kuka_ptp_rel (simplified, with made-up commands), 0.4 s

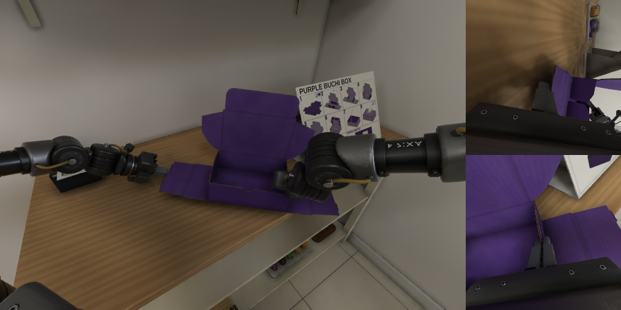R joints 107 -3 -119 95 -48 -29 -8, 620 62 44, 65 26 -71, 28 -96 -9, 2. L joints 91 85 -111 108 -20 10 -37, 530 439 22, 62 -51 -59, 19 -64 74, 0. Torso joints 655. Base. Head 23 37. Camera 130 35 504, 73 31 -61, 39 -92 0

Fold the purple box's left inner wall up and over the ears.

R: PTP_REL {A1 0.07, A2 -0.76, A3 -0.16, A4 -0.33, A5 -0.82, A6 -0.09, A7 0.21}
R: GRIP(0.0)
L: PTP_REL {A1 2.06, A2 0.31, A3 1.93, A4 1.43, A5 -3.84, A6 -0.76, A7 1.47}
L: GRIP(0.4)
